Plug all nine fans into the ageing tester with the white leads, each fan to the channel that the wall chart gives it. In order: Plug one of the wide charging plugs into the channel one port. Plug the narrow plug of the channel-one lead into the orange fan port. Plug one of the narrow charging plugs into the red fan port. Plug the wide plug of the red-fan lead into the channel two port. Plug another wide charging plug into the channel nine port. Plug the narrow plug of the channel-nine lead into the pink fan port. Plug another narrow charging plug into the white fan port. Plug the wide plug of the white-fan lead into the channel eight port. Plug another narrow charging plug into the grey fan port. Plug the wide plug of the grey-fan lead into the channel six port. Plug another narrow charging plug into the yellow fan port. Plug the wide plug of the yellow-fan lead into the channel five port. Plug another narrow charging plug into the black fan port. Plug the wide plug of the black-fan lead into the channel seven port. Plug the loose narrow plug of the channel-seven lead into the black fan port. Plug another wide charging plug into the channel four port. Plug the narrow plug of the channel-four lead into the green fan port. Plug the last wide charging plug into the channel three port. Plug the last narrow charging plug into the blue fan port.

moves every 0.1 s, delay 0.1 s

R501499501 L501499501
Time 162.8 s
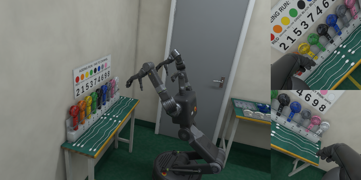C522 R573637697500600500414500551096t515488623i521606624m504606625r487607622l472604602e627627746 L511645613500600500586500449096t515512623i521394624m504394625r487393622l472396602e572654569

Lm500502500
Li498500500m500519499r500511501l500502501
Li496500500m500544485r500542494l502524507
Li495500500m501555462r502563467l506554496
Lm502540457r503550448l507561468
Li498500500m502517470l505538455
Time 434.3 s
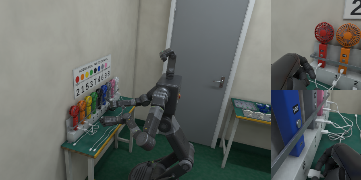C522 R445749703445580523535498594004t518532605i518560608m507543568r490542560l479541554e539705686 L452716592446567552584534543009t517470607i518435608m507456574r490460566l479461559e531692507

Rt500503500i501495497l500500501
Rt501506498i502492495m500501499r499500499l500500499
R499499501499501500500t501507498i502491495m500501498r499501498
R497499502498502501500t501509497i502490495m500500497r500501497l500501498
R496499502497503501500m500500497l500501498
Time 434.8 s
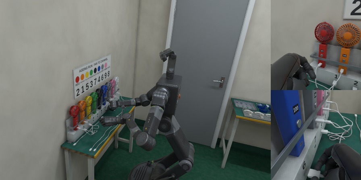C522 R445749703445581522536499593004t518533606i519560608m507544566r490542559l478541553e539705686 L452716592446567552583534543009t517470607i518435608m507456574r490460566l479461559e531692507

R496499502497503501500t501511495i502488493r500501498e493493502
R495499502497503501500t502513494i502486492m500501498e492492504
R495499503497502502500t503514493i503485491l500500499e493493504
R495499502t503516492i502483489e495496501
Rt504518491i501481487r500500499
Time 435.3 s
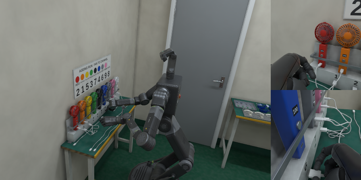C522 R444749704444580521540504591004t516533606i519560608m507545563r490543556l478542551e536703686 L452716592446566552583534543009t517470607i518435608m507456574r490460566l479461559e531692507

Rt505519490
R498499502500500500500
hold
R497499502
R495499503500501500500
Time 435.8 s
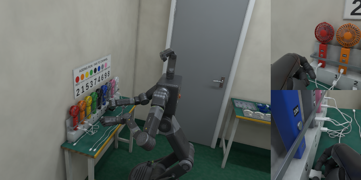C522 R444749704445581521540504591004t516533606i519560608m507545563r490543556l478542551e536702687 L452716592446566552583534543009t517470607i518435608m507456574r490460566l479461559e531692507

R494498503
R493498503500501500500
R492498504500501500500e491491501
R491498504e490489502
R492498504500501501500e491491502
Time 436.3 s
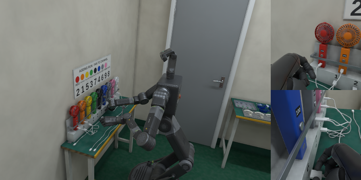C522 R443749704446581522542503591004t515533606i519560608m507545563r490543556l478542551e534701686 L452716592446566552583534543009t517470607i518435608m507456574r490460566l479461559e531692507

hold
hold
hold
Rt508519490
hold
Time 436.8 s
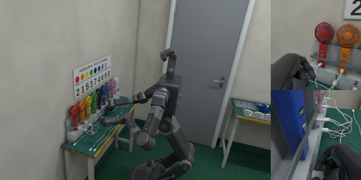C522 R442749704445581523543504590004t514533606i519560608m507545563r490543556l478542551e533699687 L452716592446566552583534543009t517470607i518435608m507456574r490460566l479461559e531692507

R495499503501500500500
hold
R494498503501500500500e492492501
R494498503501500500500e492491502
hold
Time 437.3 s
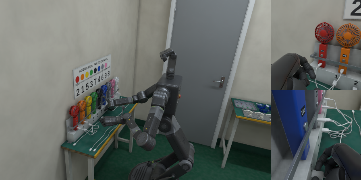C522 R442749704446581524543502590004t516533606i519560608m507545563r490543556l478542551e532698687 L452716592446566552583534543009t517470607i518435608m507456574r490460566l479461559e531692507

R494498504
hold
hold
R497498503501499500500
R499498502502497500500
R502499501502496499500
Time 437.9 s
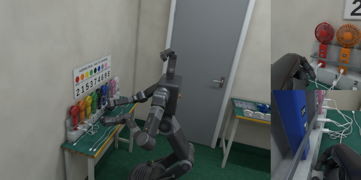C522 R442749704446580524542501591004t516533606i519560608m507545563r490543556l478542551e531697687 L452716592446566552583534543009t517470607i518435608m507456574r490460566l479461559e531692507

R505499500502497499500
R504499500
R501499500501499500500
R500499501
hold
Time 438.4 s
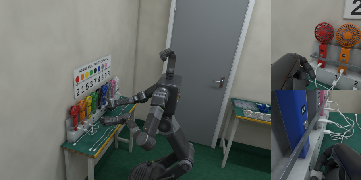C522 R442749704445580524538498592004t519533607i519559608m507545563r490543556l478542551e533699689 L451716592446567552584534543009t517470607i518435608m507456574r490460566l479461559e531692507

hold
hold
Rt502511495i502490494
Rt501500500i500499500
Rt500499500i500501500
Rt500498500i499502500
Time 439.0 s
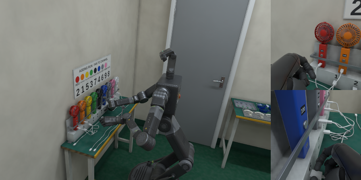C522 R442749704445580524538498592005t519532607i520559608m507545563r490543556l478542551e533699689 L452716592446567552584534543009t517470607i518435608m507456574r490460566l479461559e531692507

Rt500497501i499502500
Rt500497501i499503500
Rt499493499i499508499m500499504r500498504l500499503
Rt499496499m500499506r500499504
R501499500t499498499i499504500m500500506r500498507l501498506
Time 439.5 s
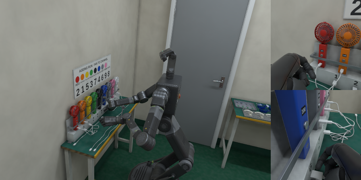C522 R442749705445580524538498592014t519526607i518566608m507544565r490542558l478541552e533699689 L452716592446567552584534543009t517470607i518435608m507456574r490460566l479461559e531692507

Rm500500506
R504498499m500500505r500501503l500500503
R511495498499498500500t499501500m500499504r500500502l500500502
R519492496499496500500r500500502
R525489494499495500500
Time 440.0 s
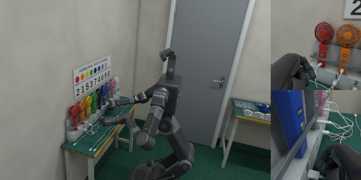C522 R445748704445580523537499593015t517526607i517568608m507543574r490541564l478539558e535700690 L451716592446567552584534543009t517470607i518435608m507456574r490460566l479461559e531692507

R527487492499492500500r500499501l501500501
R527486492499487499500r500499501e528510529
R526486492499483497500
R526486491500480496500
R524486488500479496500
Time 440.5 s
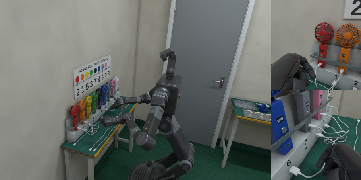C522 R458741699443582510517500599014t517526607i517568608m507543574r490540566l479539559e549706703 L452716592446567552584534543009t517470607i518435608m507456574r490460566l479461559e531692507

R519487485500480497500
R512489482500480496500
R506491480501480495500
R501493478502480495500e499493511
R497494476502480495500e494492508
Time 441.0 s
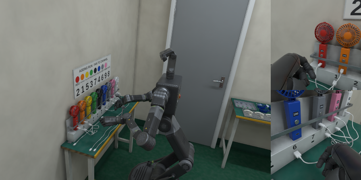C522 R465736689450586492481498598014t517526607i517568608m507543574r490540566l479539559e557706713 L452716592446567552583534543009t517470607i518435608m507456574r490460566l479461559e531692507

R495495474502480495500e491492505
R494495472501480495500
R494495472501480495500
R494494472502480495500
R494494472502480495500
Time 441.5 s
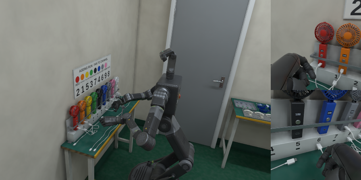C522 R463734675462590479448498586014t517526607i517568608m507543574r490540566l479539559e553703715 L452716592446567552583534543009t517470607i518435608m507456574r490460566l479461559e531692507

R494495472502480495500
R494495472502480495500e484490498
R493495472502480495500e483488497
R493494473502480495500e483489496
R494494472501480495500e483490494
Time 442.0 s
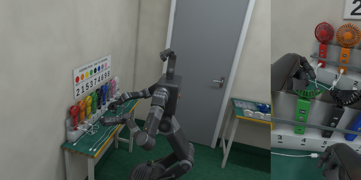C522 R460732660479594473422501563014t517526607i517568608m507543574r490540566l479539559e546698713 L452716592446567552583534543009t517470607i518435608m507456574r490460566l479461559e531692507

R494495473501481495500e483490493
R494495474502481496500e483489491
R496495478502484497500e485490492
R497496484501489497500
R499497491500494498500
